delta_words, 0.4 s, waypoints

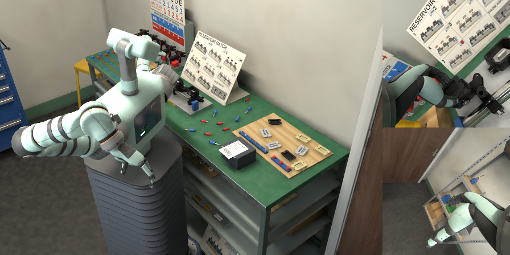R -180 779 811, 0 100 0, 88 0 -48, 81, tips 13 -10 103, 18 89 104, 3 90 105. L -218 1157 2132, 0 100 0, -78 0 -63, 36, tips 13 -15 105, 20 -63 105, 6 -64 105. Base. Camera 1284, -3 60 80, 100 4 0

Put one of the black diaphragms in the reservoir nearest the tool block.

R right 0 L right 1 down 20 tipaway 0 close 2t500499500i500500500m500500500 B500500500
